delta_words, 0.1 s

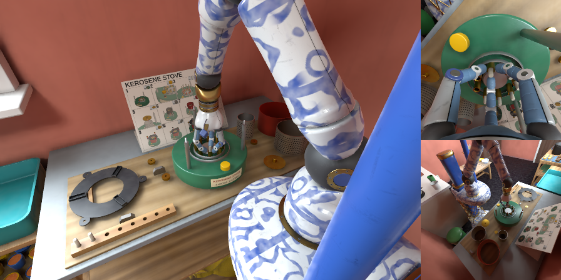R -15 462 604, -1 100 0, -77 0 63, 20, tips 0 -18 146, 16 9 147, -16 9 146. Base. Camera 1366, -2 58 81, 100 3 0

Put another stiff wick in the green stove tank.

R up 19 ccw 1 open 1t500500500i500500500m500500500 B500500500
